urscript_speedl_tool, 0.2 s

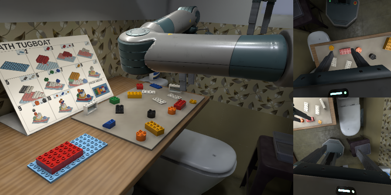R 471 63 956, 0 100 0, 73 0 68, 128. L 179 275 838, 12 99 1, -52 7 -85, 74. Camera 385, 2 38 93, 100 -5 0

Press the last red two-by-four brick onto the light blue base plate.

speedl(in_tool([0.000, 0.002, 0.000, 0.00, 0.00, 0.00]), a=5) # right
rq_move(0) # right
speedl(in_tool([-0.040, 0.012, -0.016, -0.15, -0.22, -0.13]), a=5) # left
rq_move(107) # left
